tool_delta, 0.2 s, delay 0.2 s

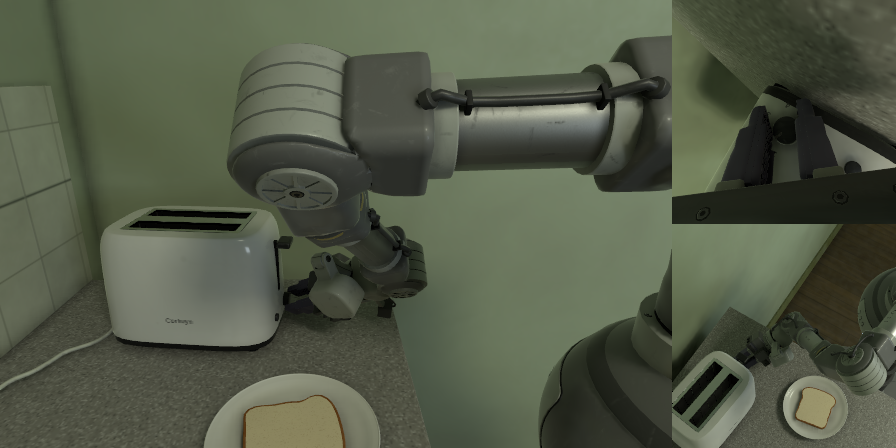R -69 370 640, -72 50 47, -7 63 -77, 23. Camera 406, 0 34 94, 100 0 0

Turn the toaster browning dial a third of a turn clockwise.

R499501500474500530492
